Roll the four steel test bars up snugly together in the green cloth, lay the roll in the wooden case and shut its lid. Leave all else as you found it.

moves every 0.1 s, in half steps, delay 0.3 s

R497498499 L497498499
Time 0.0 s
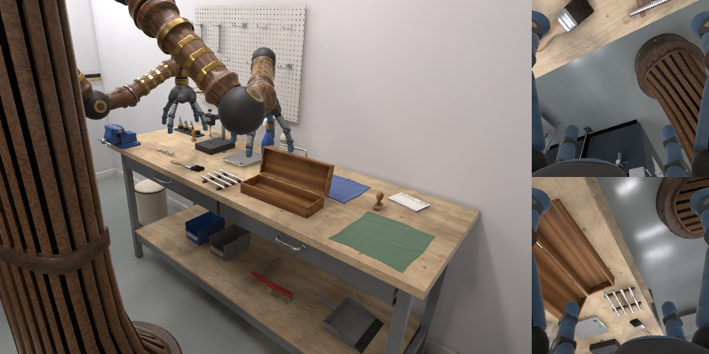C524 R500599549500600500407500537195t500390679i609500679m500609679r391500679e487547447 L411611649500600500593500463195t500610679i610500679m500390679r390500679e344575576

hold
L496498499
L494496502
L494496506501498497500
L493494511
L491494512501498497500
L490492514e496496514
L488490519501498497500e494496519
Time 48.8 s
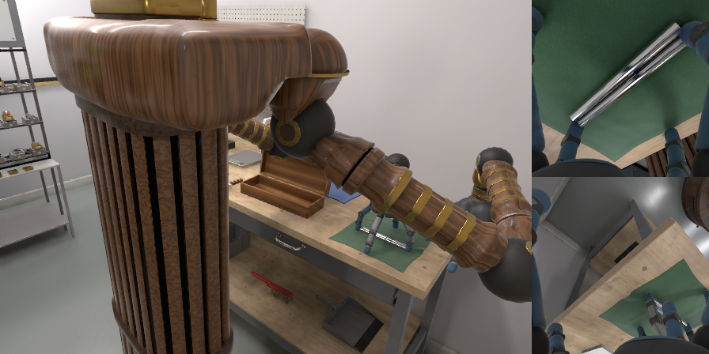C524 R653651464500600500427500569195t500390679i646500657m500609679r354500657e608594371 L614677523499600500573500432173t500597680i616500677m500405680r384500676e516604560

hold
L498496501
hold
hold
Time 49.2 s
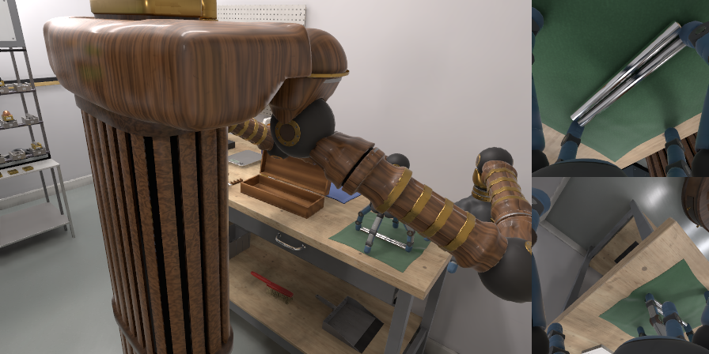C524 R653651464500600500427500569195t500390679i646500657m500609679r354500657e608594371 L614677523499600500573500432173t500597680i616500677m500405680r384500676e516604560

L496498499
hold
Lt500474502i502500499m500539501r498500500
Lt500488503i513500493m500520504r489500495
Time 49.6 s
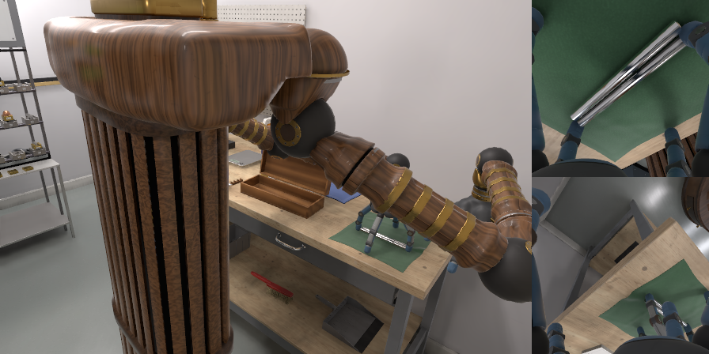C524 R653651464500600500427500569195t500390679i646500657m500609679r354500657e608594371 L614677523500600500573500432173t500597680i616500677m500405680r384500676e516604560

L496500501t500505501i523500487m500496501r478500488
Lt500509500i527500482m500486499r478500486
Lt500512498i517500487m500484497r481500486
Lt500511497i509500493m500485496
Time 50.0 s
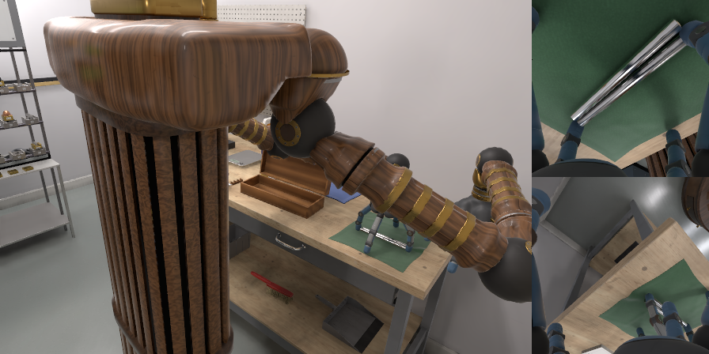C524 R653651464500600500427500569195t500390679i646500657m500609679r354500657e608594371 L614677523500600500573500432174t500598680i623500673m500404681r377500674e516604560

L497500499t500508498m500495499r495500496
Lt500503499m500501500r497500497
Lt500498501m500503501
Lt500496501
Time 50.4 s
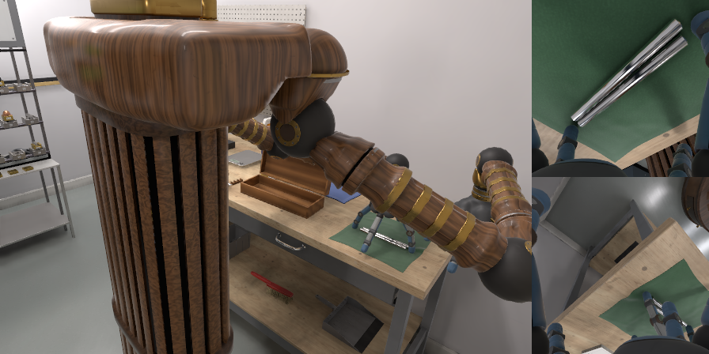C524 R653651464500600500427500569195t500390679i646500657m500609679r354500657e608594371 L614678523500600500573500432195t500611678i646500658m500388678r356500659e516604560

L496488501
L496472501
L492454503
L480440509
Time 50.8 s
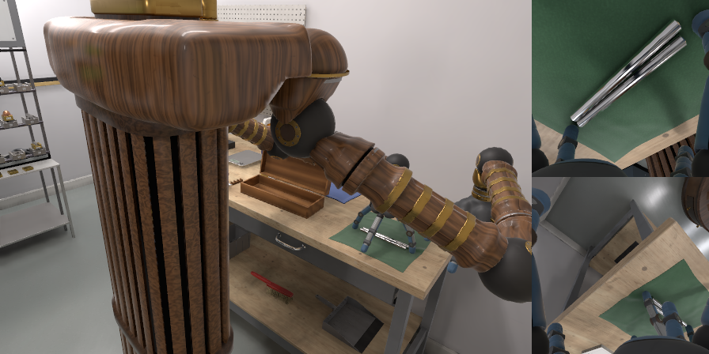C524 R653651464500600500427500569195t500390679i646500657m500609679r354500657e608594371 L614678523500600500573500432195t500611679i646500657m500390679r354500658e516604560

L462432518e483486536
L436434529e465494551
L417438540e449504559
L403444545e438510558
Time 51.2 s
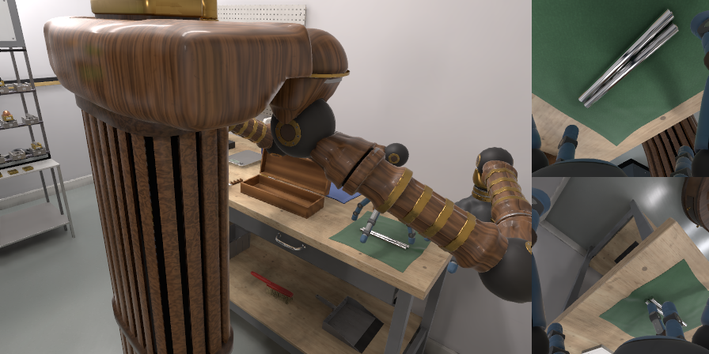C524 R653651464500600500427500569195t500390679i646500657m500609679r354500657e608594371 L612667524500600500573500432195t500610679i646500657m500390679r354500657e515602563

L400446548e433510556
L398446549e433508551
L398446547499502504500e432506547
L398446547e433476562
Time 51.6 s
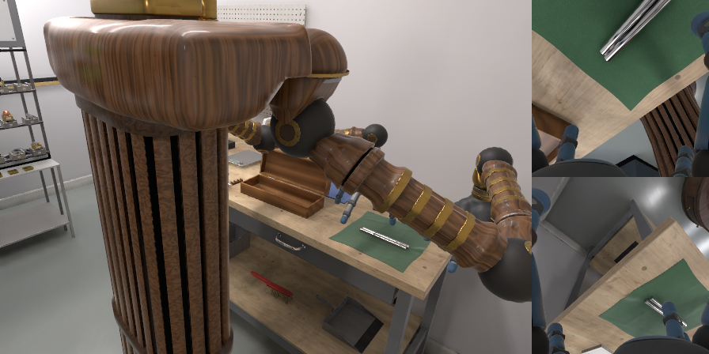C524 R653651464500600500427500569195t500390679i646500657m500609679r354500657e608594371 L593654533502600500573499432195t500610679i646500657m500390679r354500657e502604577

L398446549e431442580
L397446549e427452568
L397446549e423478546
L396446548e422488536
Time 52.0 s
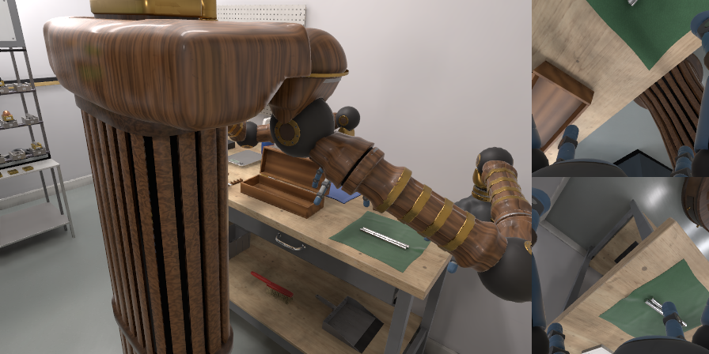C524 R653651464500600500427500569195t500390679i646500657m500609679r354500657e608594371 L572642543502600500572499431195t500610679i646500657m500390679r354500657e485604589

L397450549e416466545
L399460555e402424560
L399472561499502504500e382386569
L397486568e373404549
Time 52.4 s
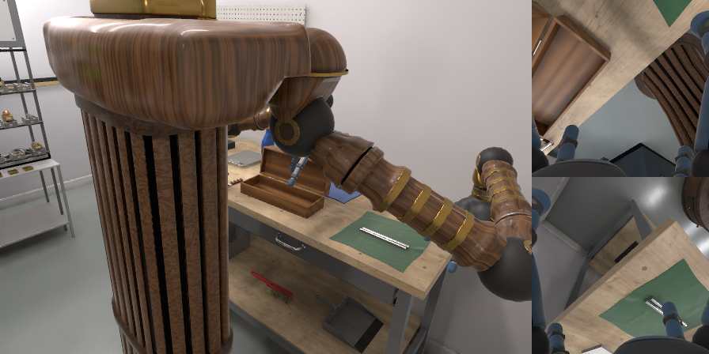C524 R653651464500600500427500569195t500390679i646500657m500609679r354500657e608594371 L549630554502600500572499431195t500610679i646500657m500390679r354500657e467597602

L396494571499500503500e369452521
L396498573e368488500
L398498572e371496489
L398498572e374498479
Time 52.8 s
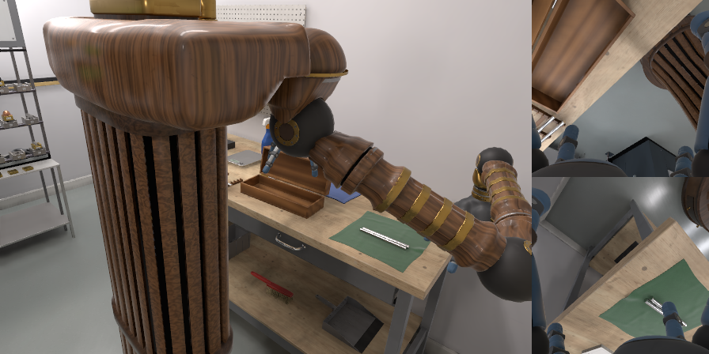C524 R653651464500600500427500569195t500390679i646500657m500609679r354500657e608594371 L528625567501600501572500430195t500610679i646500657m500390679r354500657e441579614

L398500572e379496471
L400500571501500502500e379496464
L400500571e390492458
L400500571501500502500e397490454
